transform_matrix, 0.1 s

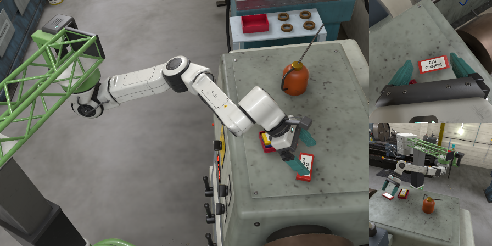R 361 -779 54, 7 -64 -77, -99 -12 0, 94. Camera -293 -859 943, 53 39 -75, 48 -87 -11
matrix: 0.090 -0.993 0.073 0.361 -0.761 -0.116 -0.638 -0.779 0.642 0.002 -0.767 0.054; gripper: 0.094

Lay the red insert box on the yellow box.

matrix: 0.135 -0.984 0.116 0.358 -0.751 -0.178 -0.636 -0.785 0.646 -0.001 -0.763 0.048
